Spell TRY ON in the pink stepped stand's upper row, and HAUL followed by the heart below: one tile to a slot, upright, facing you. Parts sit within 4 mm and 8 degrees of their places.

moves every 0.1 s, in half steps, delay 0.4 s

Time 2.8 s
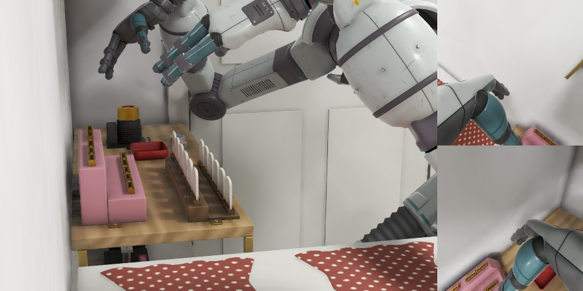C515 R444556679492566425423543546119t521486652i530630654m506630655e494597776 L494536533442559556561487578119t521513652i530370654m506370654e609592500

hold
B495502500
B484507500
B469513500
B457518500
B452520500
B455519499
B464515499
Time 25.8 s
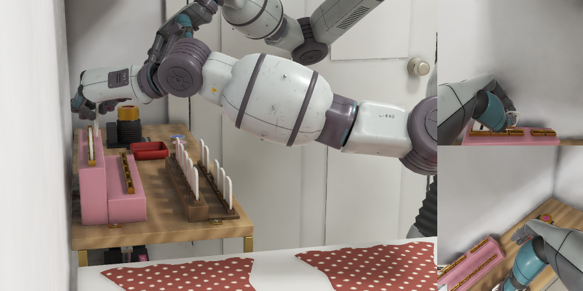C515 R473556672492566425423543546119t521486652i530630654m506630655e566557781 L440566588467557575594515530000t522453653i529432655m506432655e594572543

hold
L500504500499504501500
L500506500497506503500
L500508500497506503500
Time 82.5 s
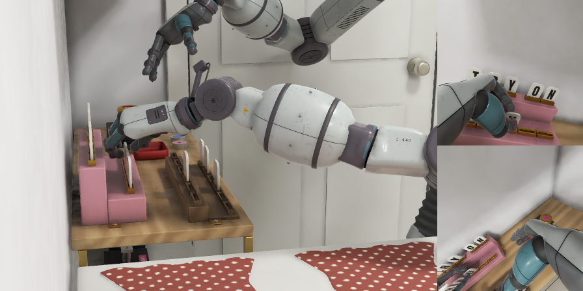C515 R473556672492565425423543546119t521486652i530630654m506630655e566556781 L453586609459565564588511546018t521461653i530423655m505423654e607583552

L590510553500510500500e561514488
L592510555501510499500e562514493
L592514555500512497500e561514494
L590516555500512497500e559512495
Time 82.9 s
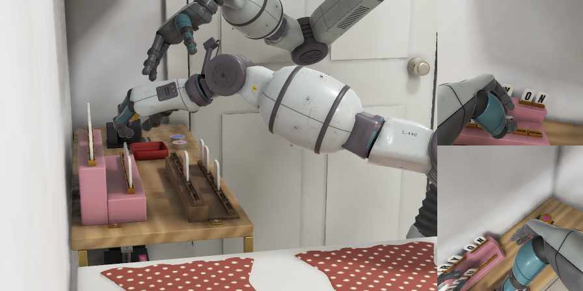C515 R473556672492565425423544546119t521486652i530630654m506630655e566556781 L463579614462565565590510543021t521463653i530421655m505422654e612584549

L583532551e564514503
L571544542501506499500e563516511
L553544532e552514514
L532534519500502500500e535508511
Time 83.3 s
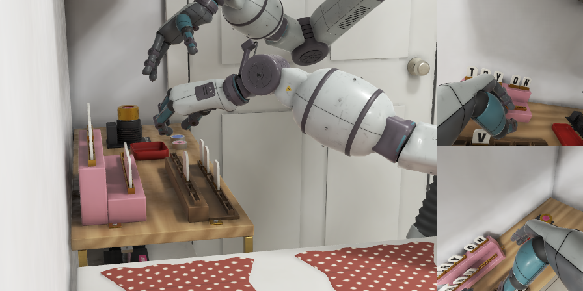C515 R473556672492565425423544546119t521486652i530630654m506630655e566557781 L483581625467566568593509536021t521463653i530421655m505422654e625587549

L514518509e517502503
hold
hold
hold
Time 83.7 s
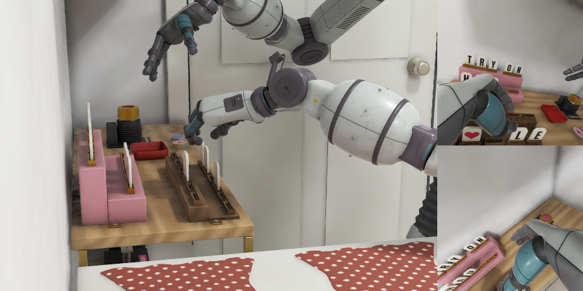C515 R473556672492565425423543546119t521486652i530630654m506630655e566556781 L495589632468566569593509534021t521463653i530421655m505422654e637590552

L498516513
L495530527
L494538531
L492534530t500498500i500503500m501501500
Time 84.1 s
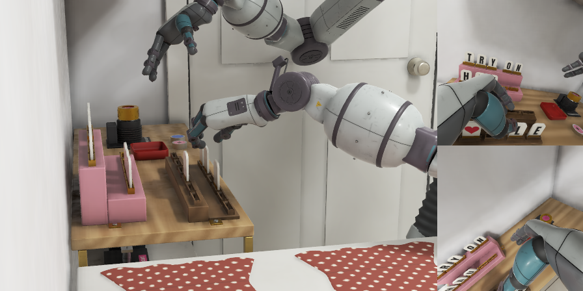C515 R473556672492565425423543546119t521486652i530630654m506630655e566556781 L496590633469566569594509534021t521463653i530421655m505422654e637590552

L495532521i500502500m501500500
L497524514t501494499i500504499m500502500
L500514506t500498500i500502500m500503500
L501504504t500497499i500503499m500501500
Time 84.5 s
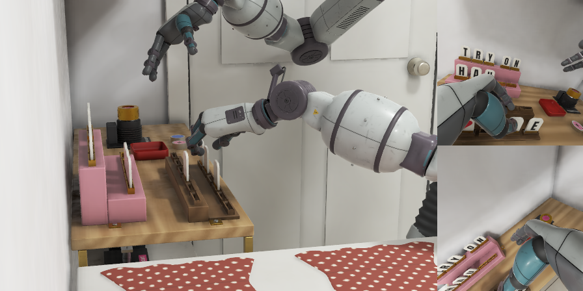C515 R473556672492565425423543546119t521486652i530630654m506630655e566556781 L494598639469566569594509534020t521463653i530422655m506422654e637593558

Lt500501500i500500501m500501500
Lt500499500i500501500
Lt500495499i500504499m500502499
Lt500500501i500503500m500502500
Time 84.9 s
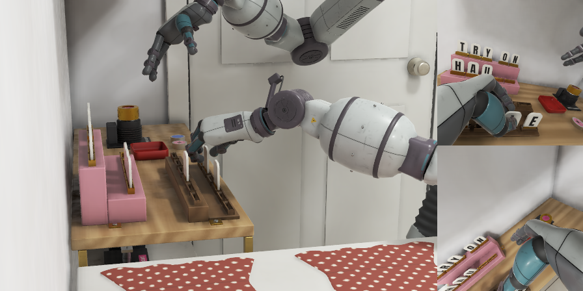C515 R473556672492565425423543546119t521486652i530630654m506630655e566556781 L494601640469566569594509534014t521459653i530425654m506424654e638594560

Lt500498501i500504500m500504500
Lt500499501i500503501
Lt500496500i500505500m500504500
Lt500495500i500506500m500504500
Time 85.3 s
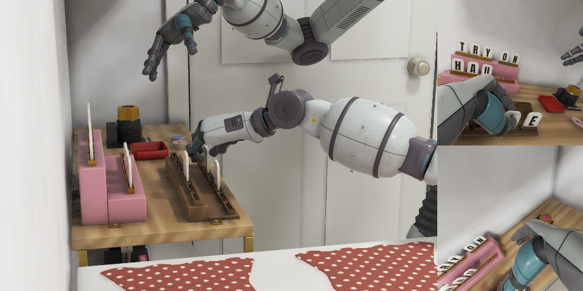C515 R473556672492565425423543546119t521486652i530630654m506630655e566556781 L494601641469566569594509534009t522456652i530428654m506425654e638594561

Lt500495500m500504501
Lt500500499i500501499m500502500
Lt500494498i500505498m500501499
Lt501488496i500508497m500502498
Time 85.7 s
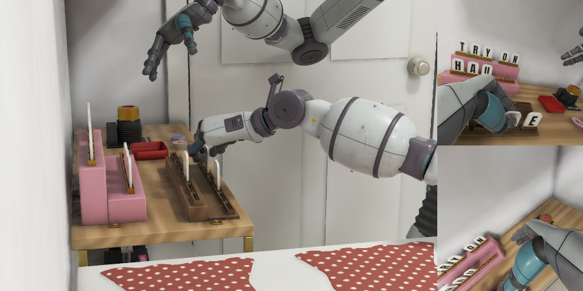C515 R473556672492565425423543546119t521486652i530630654m506630655e566556781 L494601641469566569594509534003t522455654i530432655m506430654e638594561

Lt501484495i500510496m500503498
L500496500
L499480499i499510496m500504498
L499460499
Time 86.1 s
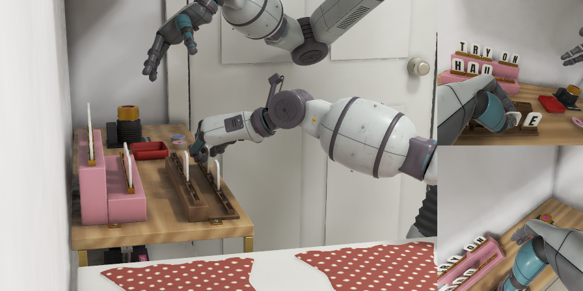C515 R473556672492565425423543546119t521486652i530630654m506630655e566556781 L494601641469566569594509534001t522454653i530434655m506431654e638594560

L497432500
L496414499e465492489
L485404495e449488485
L470410490e438484485
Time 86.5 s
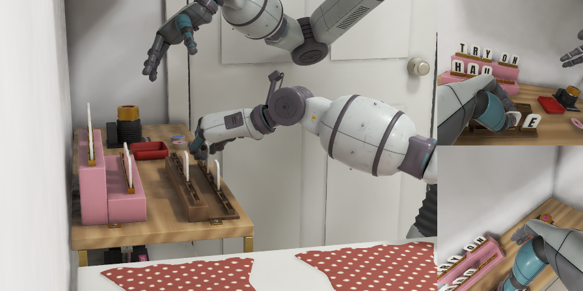C515 R473556672492565425423543546119t521486652i530630654m506630655e566556781 L494596641469566569594509534000t521453653i530434655m506431654e636594560

L442438478500502503500e431478480
L417474466499504504500e430474476
L407498459499504504500e433472476
L405506456500504506500e438472479
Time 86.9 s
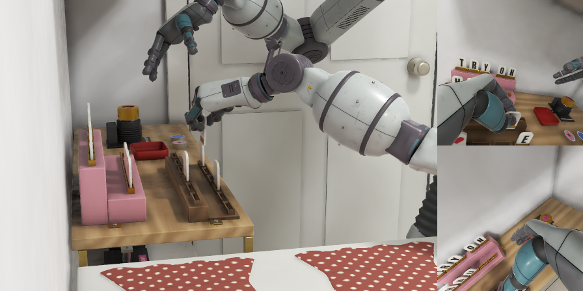C515 R473556672492565425423543546119t521486652i530630654m506630655e566556781 L491577639469566569593509534000t521453653i530434655m505431654e626591558

L405512459500504506500e441472485
L406516460500502506500e442472489
L414526463500500506500
L430542468499500504500
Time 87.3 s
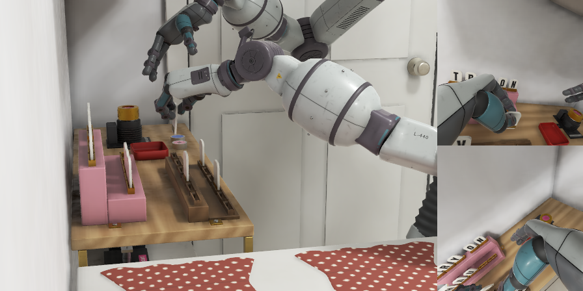C515 R472556672492566425423543546119t521486652i530630654m506630655e566556781 L472574632469565569594512531000t521453653i530434655m505431654e611585553

L455546479
L478536491
L493522498
hold
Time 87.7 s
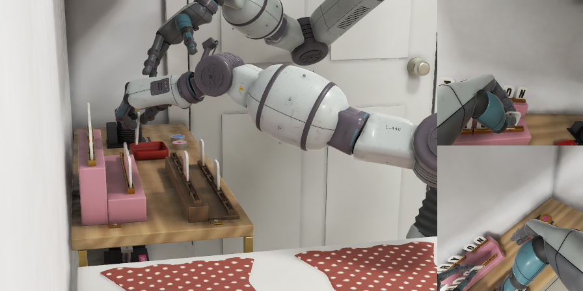C515 R473556672492566425423543547119t521486652i530630654m506630655e566556781 L454580624469565569595515529000t521453653i530434655m505431654e600580551

L500502500
hold
hold
hold
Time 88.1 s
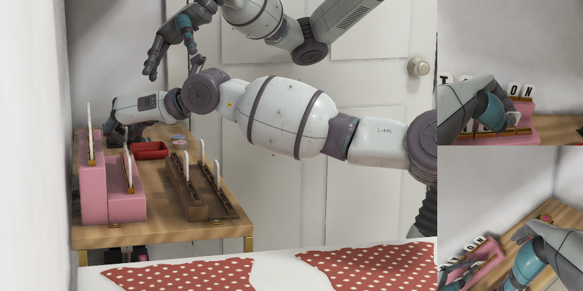C515 R473556672492565425423543546119t521486652i530630654m506630655e566556781 L451585623468565569594516529000t521453653i530434655m505431654e599580552

L500502500501498496500
L497504500502496493500
L497508500500496494500
L500510500500498497500
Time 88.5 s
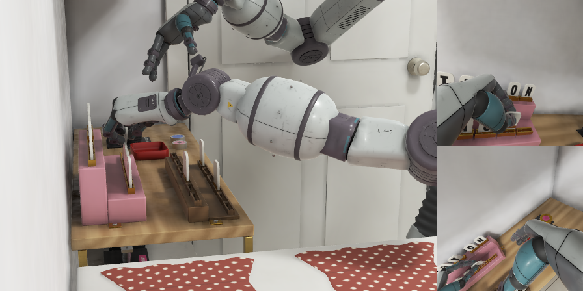C515 R473556672492565425423543546119t521486652i530630654m506630655e566556781 L450585623468565569594516529000t521453653i530434655m505431654e599580552

L500512500
L500512500501500499500
L500512500500494497500
L500512500501486496500
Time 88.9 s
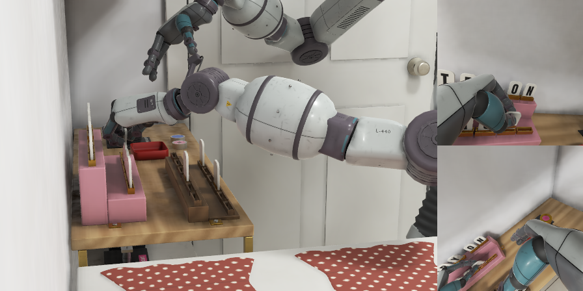C515 R473556672492565425423543546119t521486652i530630654m506630655e566556781 L450587623469565569594512532000t521453653i530434655m505431654e599581554

L501510504501478496500
L501508504500472494500
L501506504499480496500
hold
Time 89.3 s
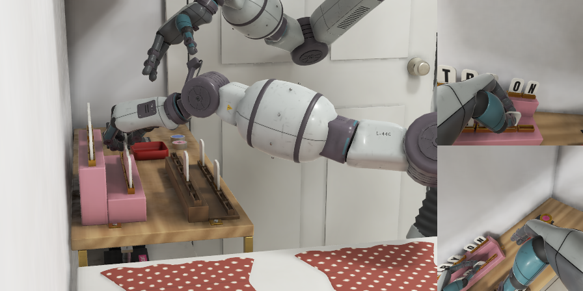C515 R473556672492565425423543546119t521486652i530630654m506630655e566556781 L450589623467565568593509536000t521453653i530434655m505431654e600583557

hold
hold
L500502500t502493498i500505499m500503499
Lt499500500i500501500m500501500
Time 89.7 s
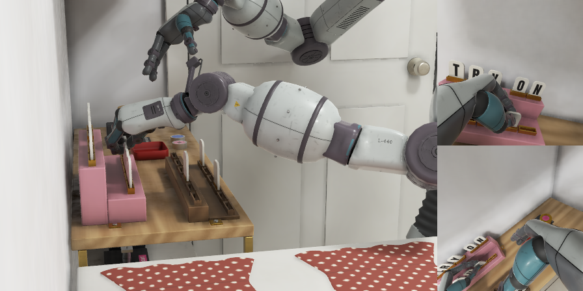C515 R473556672492565425423543546119t521486652i530630654m506630655e566556781 L450590623460566563587507548001t520453653i530434655m505429655e602588566

Lt500501500i500499500m500499500
hold
Lt500501500i500499500m500499500
Li500499500m500499500
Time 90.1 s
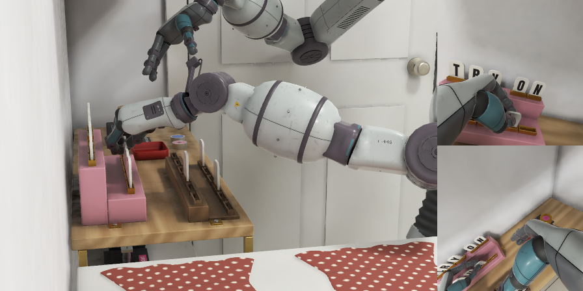C515 R473556672492565425423543546119t521486652i530630654m506630655e566556781 L450590623460566563587507548002t521454653i530433655m505429655e602588566

Lt500505499i500495499m500495499
Lt501508499i500491499m500494499
Lt501505500i500492500m500496500
Lm500499501
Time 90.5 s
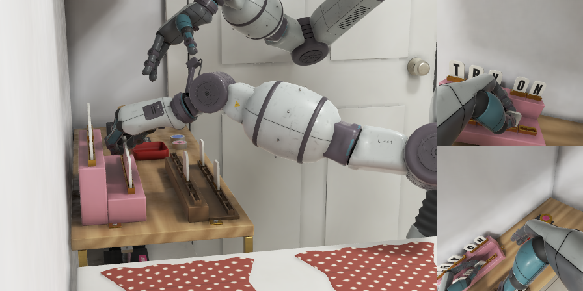C515 R473556672492565425423543546119t521486652i530630654m506630655e566556781 L450590623460566563587507548005t520455653i530432655m505427655e602588566

L500490500m501501500
L500472497
L504452493e490490481
L509438489e491486476
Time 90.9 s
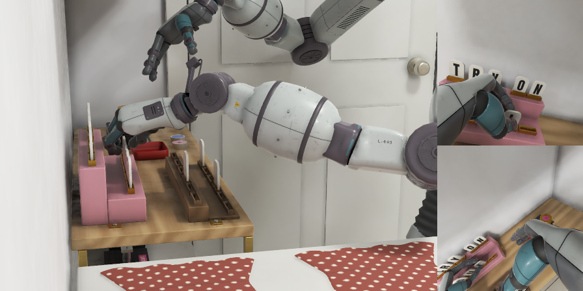C515 R473556672492565425423543546119t521486652i530630654m506630655e566556781 L450590623460566563587507548018t521462653i530424655m505422655e602588566

L530450482500502500500t500501500i500498500m500498500
L560474473501506501500
L584500466501510501500
L593506463500512500500t500501500
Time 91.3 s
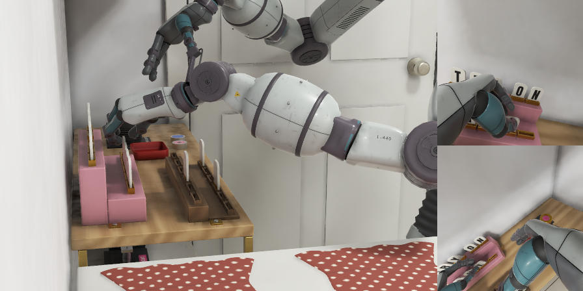C515 R473556672492565425423544546119t521486652i530630654m506630655e566556781 L451582622460566563587507548018t521461653i530423655m506423654e601586563

L593508463500512500500
L593510463500512500500e588480427
L593512463500512500500e589472425
L593512463503512500500e589466425
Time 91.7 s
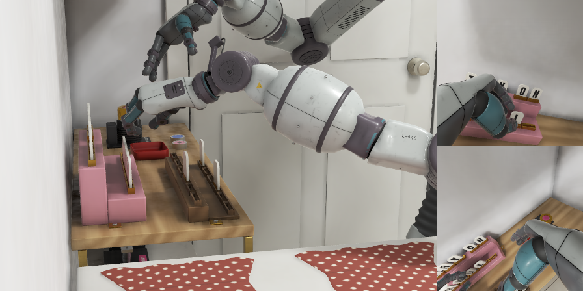C515 R473556672492565425423544546119t521486652i530630654m506630655e566556781 L467579615462566565590508544021t521462653i530421655m506421654e614586552

L587524466503510500500e589466437
L578540472
L561542477
L543538487
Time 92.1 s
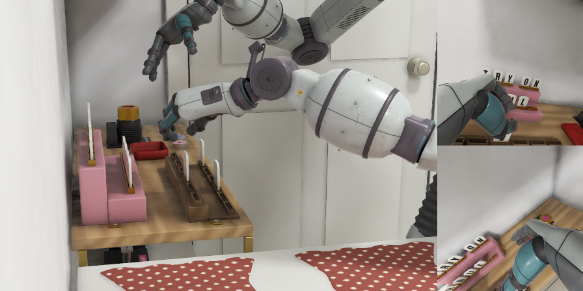C515 R473556672492565425423544546119t521486652i530630654m506630655e566556781 L487581607467566568593509537021t521463653i530421655m506421654e634581537

L523524492
hold
hold
hold
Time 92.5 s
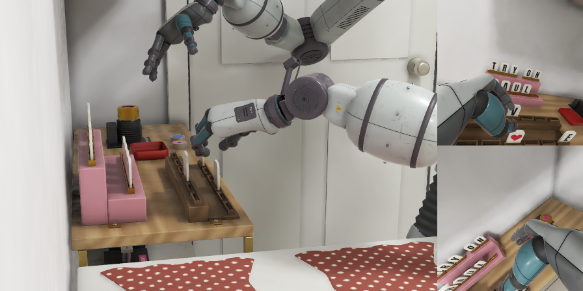C515 R473556672492565425423543546119t521486652i530630654m506630655e566556781 L501589602468565569593509535021t521463653i530421655m506421654e649577531

hold
L498516513
L495532527
L495538532
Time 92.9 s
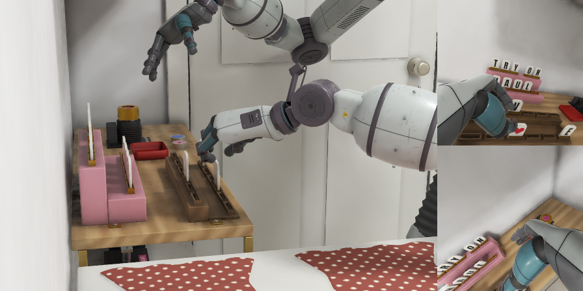C515 R473556672492565425423543546119t521486652i530630654m506630655e566556781 L502591602469565569593508535021t521463653i530421655m506421654e650577531

L494536531t500499500i500502500m500501500
L495534524i500501500m499500500
L497526514t501495499i500503499m500501500
L500514506t500499500i500502500m500501500
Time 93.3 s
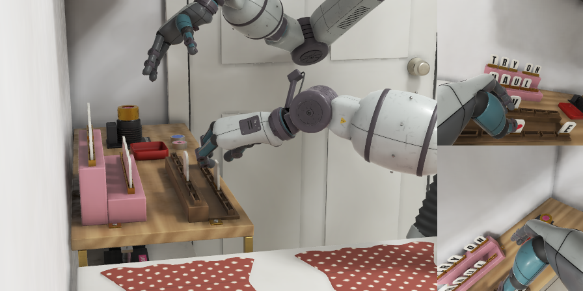C515 R473556672492565425423543546119t521486652i530630654m506630655e566556781 L501596606469565569594508534021t521463653i530421655m506421654e650580535

L501506501i500501500m501500500
Lt500496499i500503499m500502499
Lt500500501i500501500m500501500
Lt500497500i500504500m500504500
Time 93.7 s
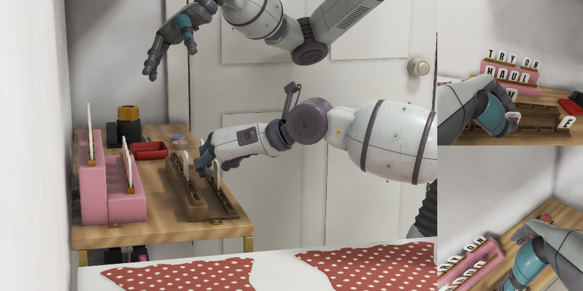C515 R473556672492565425423543546119t521486652i530630654m506630655e566556781 L500601610469565569593508535016t521460653i530424654m506422654e650583540

Lt500498501
Lt500495500i500504500m500504500
Lt500496500i500504500m500504500
Lt500495500i500504500m500504500
Lt500496500i500504500m500504500
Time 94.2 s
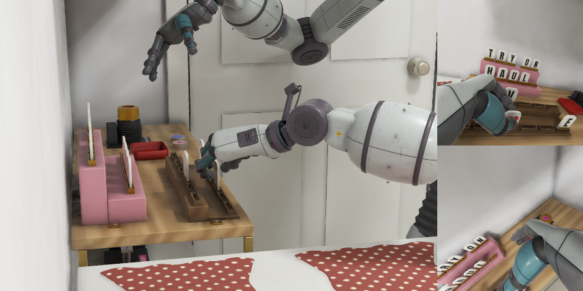C515 R473556672492565425423543546119t521486652i530630654m506630655e566556781 L500601610469565569593508535011t521458653i530428654m506425654e650583540

Lt500501500i500499500m500504500
Lt500497499i500502499m499500500
Lt501491497i500505498m500501499
Lt501485495i500508497m500502498
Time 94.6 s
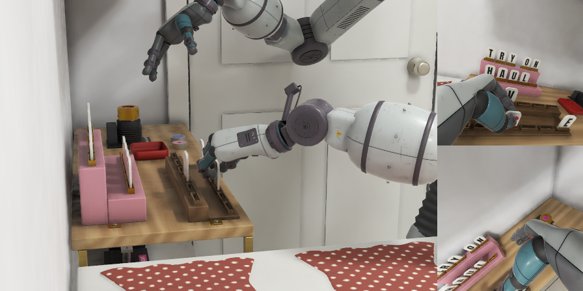C515 R473556672492565425423543546119t521486652i530630654m506630655e566556781 L500601610469565569593508535003t522454654i530431655m506430654e650583540

Lt501485495i500509497m500504498
L500496500m500504498
L500480500t501487496i499509497
L499458499
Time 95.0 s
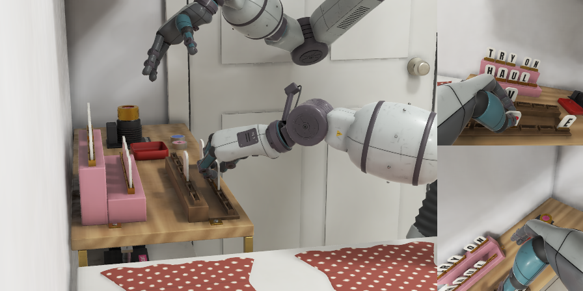C515 R473556672492565425423543546119t521486652i530630654m506630655e566556781 L500601610469565569593508535001t522452653i530432654m506430654e650583540

L497432500
L496410501
L486402508
L471410516e436494495
